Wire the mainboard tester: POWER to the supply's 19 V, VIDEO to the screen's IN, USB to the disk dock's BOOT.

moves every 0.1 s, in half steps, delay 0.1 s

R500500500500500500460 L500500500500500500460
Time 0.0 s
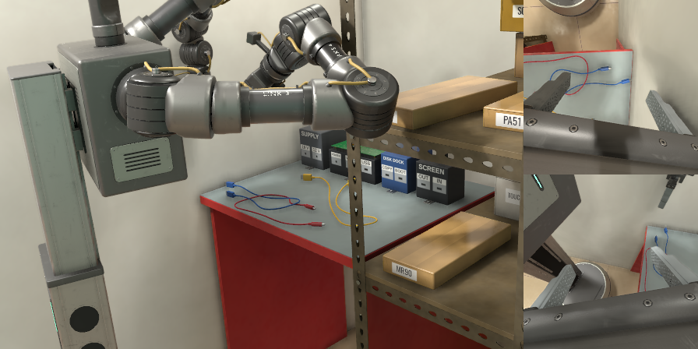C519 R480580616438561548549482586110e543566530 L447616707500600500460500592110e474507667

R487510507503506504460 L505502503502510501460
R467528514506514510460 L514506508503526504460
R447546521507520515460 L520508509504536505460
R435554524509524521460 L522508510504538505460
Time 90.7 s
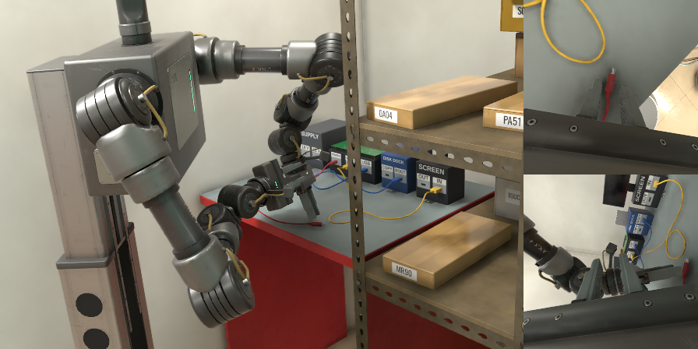C519 R514627620568499573529593475025e469645509 L521668642529593477467487406025e536562630

L505520496
hold
L501504498
hold
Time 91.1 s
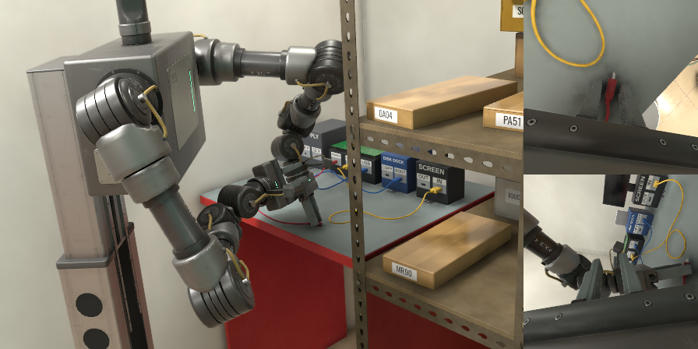C519 R514626620568499573529593475025e469645509 L522672642529593477467487406025e536565626

L500500500500500500475
hold
hold
hold
hold
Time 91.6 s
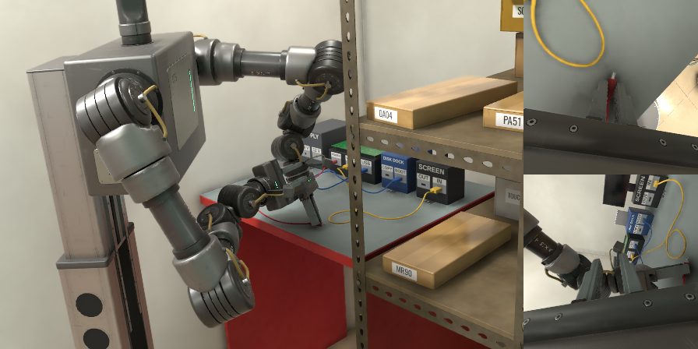C519 R514626620568499573529593475025e469645509 L522672642529593477467487406011e536565626

hold
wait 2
L504486514
L511470526
L514460537
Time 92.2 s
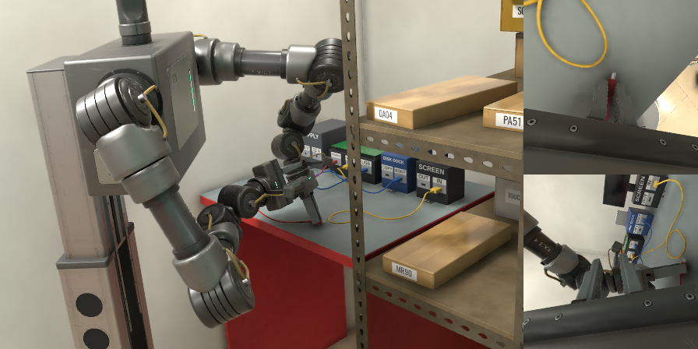C519 R514626620568498573529593475025e469645509 L523670643529593477467487406010e536565627

L515456540
L516454541
L516456541499498502500
L509456546502490501500
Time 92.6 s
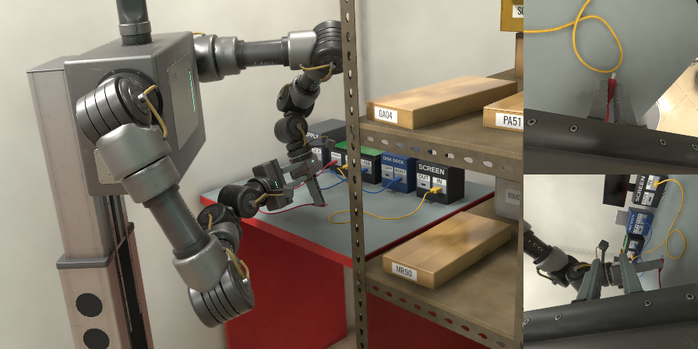C519 R514626620568499573529593475025e469645509 L526661652529593477467487406010e537555636

L501456556504482502500
L497464576505476503500e498462554
L496476596506474501500
L495486609506472501500
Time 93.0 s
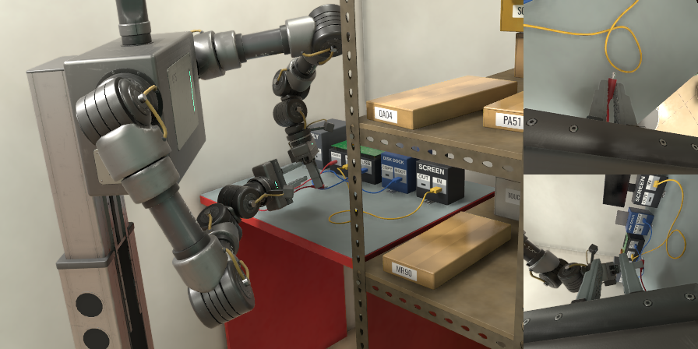C519 R514626620568498573529593475025e469645509 L527653665530594483481489403010e537546645

L492494610506472501500
L491498609506472501500
L486500609506472501500
L485500610508470502500
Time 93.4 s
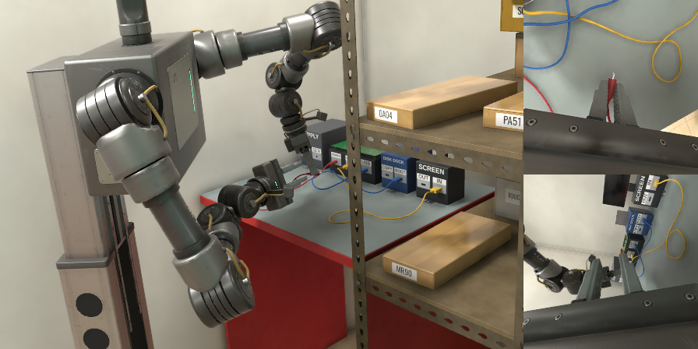C519 R514627620568499573529593475025e469645509 L525651689532595493501493400010e536545660

L485504610508470502500e487508561
L483506609506472501500
L479508609507472499500
L477510608507472499500
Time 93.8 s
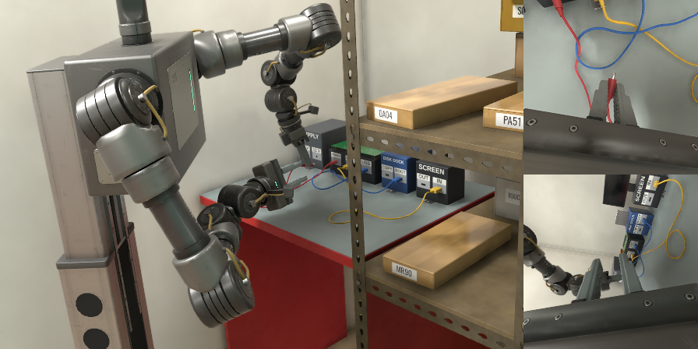C519 R514626620568499573529593475025e469645509 L521652712531595504522497402010e534547674

L475512607506472501500
L474512606506472501500
L473514604507474499500
L471516603509474500500
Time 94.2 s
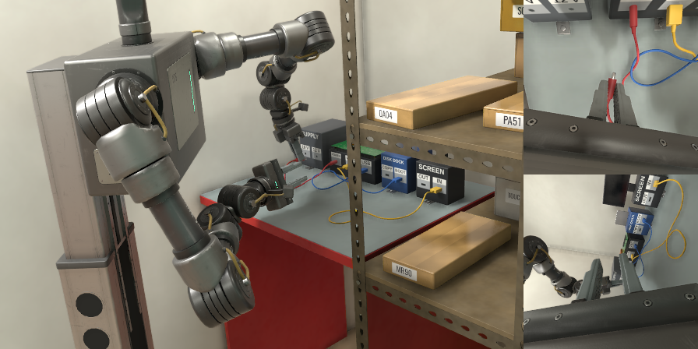C519 R514627620568499573529593475025e469645509 L516655734529595514541501409010e530552687

L472520601507474499500
L479520589506476501500e476520544
L488522576504480500500
L503518557504484500500
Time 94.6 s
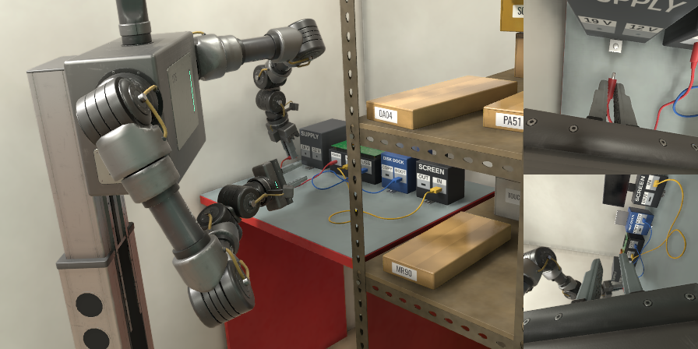C519 R514627621568499573529593475025e469645509 L511659755525594523557505418010e524558697

L512514541504488500500
L512508520503492499500
L505502507
hold
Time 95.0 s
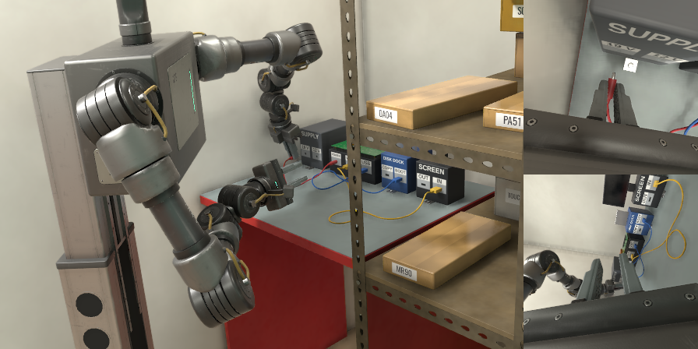C519 R514627620568499573529593475025e469645509 L513662762523593527563506423010e522561700

hold
L511498506
L522498514
L523500517
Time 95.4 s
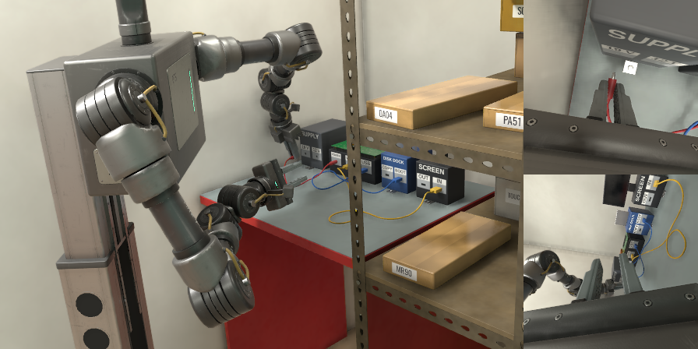C519 R514626620568499573529593475025e469645509 L514662763524593527563506423010e522561701

L517500514500498500500
L512500511
L510498508
L508500507
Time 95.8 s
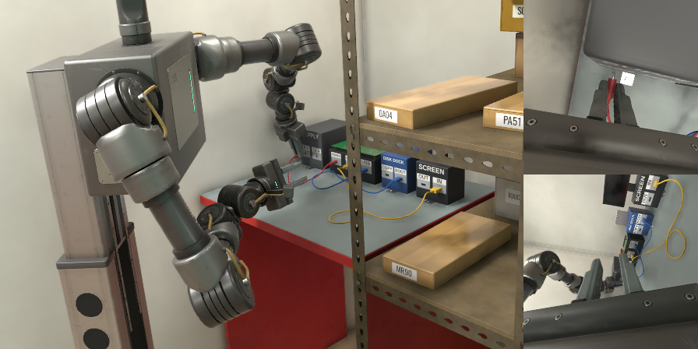C519 R514626620568499573529593475025e469645509 L518662766523593527564506423010e521561701

L510500508
L510500508
L510498508
L510498508
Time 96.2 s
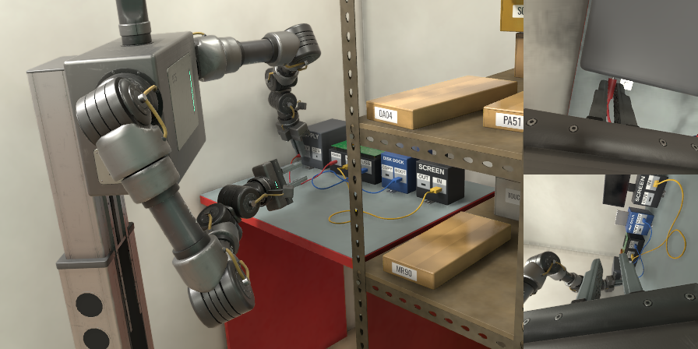C519 R514626620568499573529593475025e469645509 L519662768523594526564506423010e521562702

L511498508
hold
hold
L502498501
R502500501 L500498500500500500500
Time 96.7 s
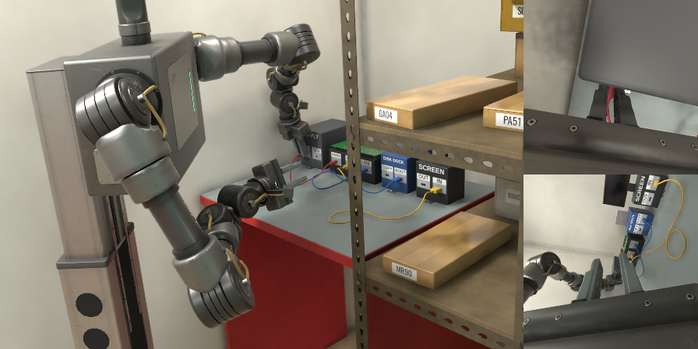C519 R514626620568498573529593475025e469645509 L520662768523594526564506423010e521562702

L498498499
hold
hold
L499498497500500500515
hold
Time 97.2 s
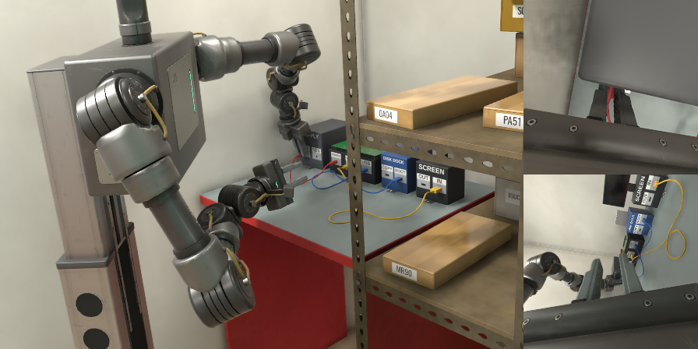C519 R514626621568499573529593475025e469645509 L520662768523594526564506423010e521562702

hold
L500498500
hold
hold
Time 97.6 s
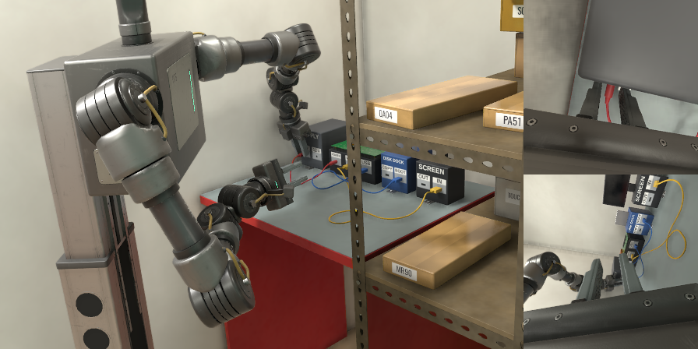C519 R514626620568499573529593475025e469645509 L520662768523594526564506423025e521561702

L496486495
L491462488
L487440477500500500535
L488428464
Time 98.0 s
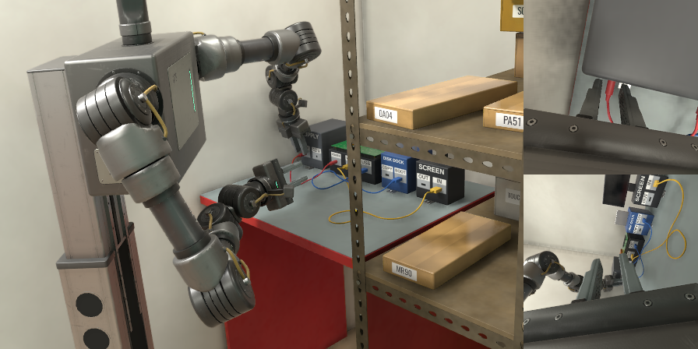C519 R514627621568499573529593475025e469645509 L519659767523594526564506423025e522559701

L491428454
L495436447
L497448451
L499458461
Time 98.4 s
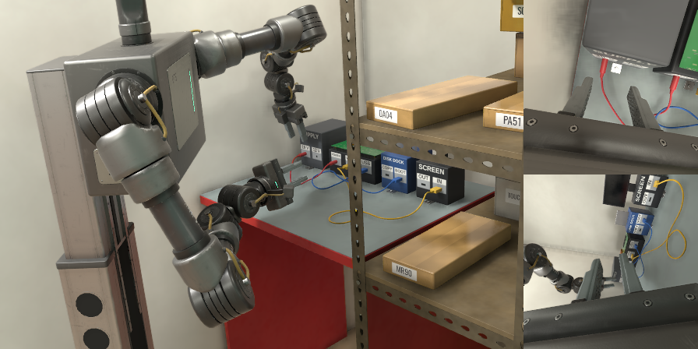C519 R514626620568498573529593475025e469645509 L517644758523594526564506423058e526547693

L499472472
hold
hold
hold
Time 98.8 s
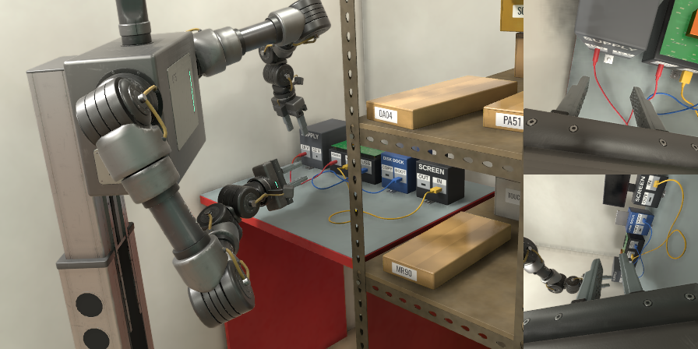C519 R514626620568498573529593475025e469645509 L517638752523594526564506423060e528542688

hold
hold
hold
hold
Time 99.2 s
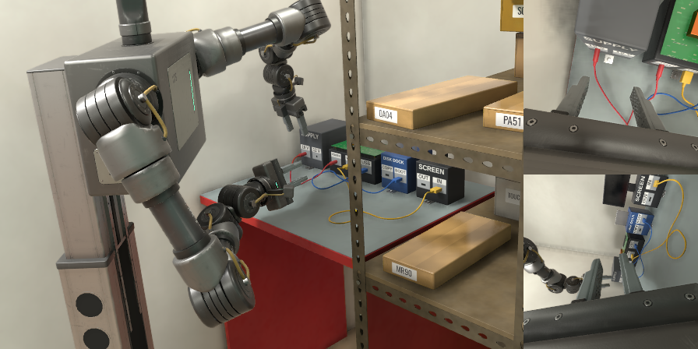C519 R514626621568499573529593475025e469645509 L517638752523594526564506423060e528542688

hold
hold
hold
hold
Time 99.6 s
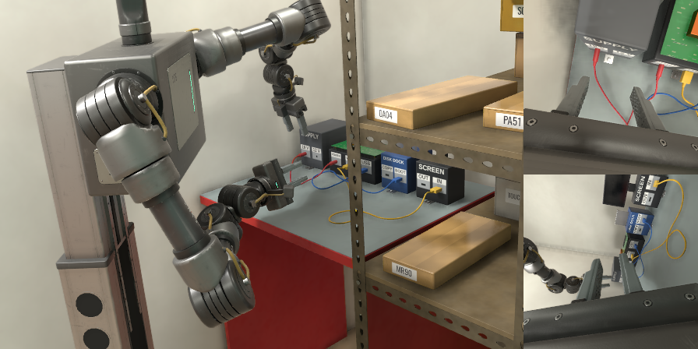C519 R514626621568499573529593475025e469645509 L517638752522594526564506423060e528542688

hold
hold
hold
hold
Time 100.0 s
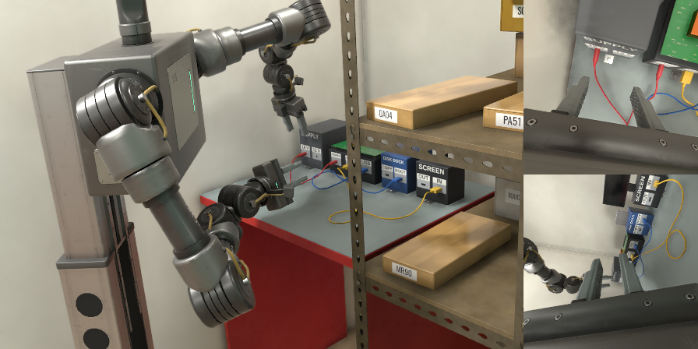C519 R514626621568499573529593475025e469645509 L517638752522594526564506423060e528542688

done
